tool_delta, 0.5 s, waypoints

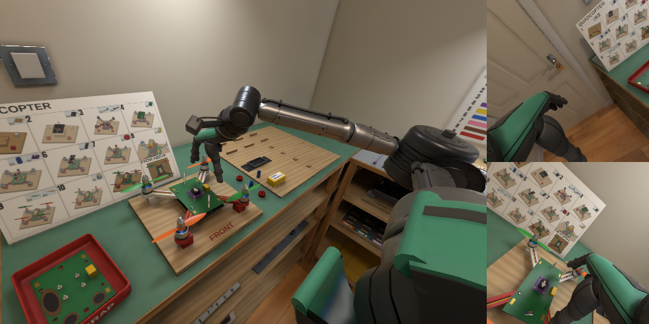R -69 304 449, -1 100 1, -68 -1 73, 96, tips 15 -12 123, 23 102 126, 6 106 125, -10 40 66, -22 39 60. L -464 218 -37, -1 100 1, 71 1 -71, 96, tips 15 12 123, 21 -106 124, 4 -106 125, -13 -107 122, -28 -104 102. Base. Head -46 26. Camera 1303, 5 52 85, 99 -10 0

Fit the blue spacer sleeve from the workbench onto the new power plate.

R429491502501500499477t500516501i501487500m500483500r500500500l500500500 L500500500499500499500 B500500500 E501500
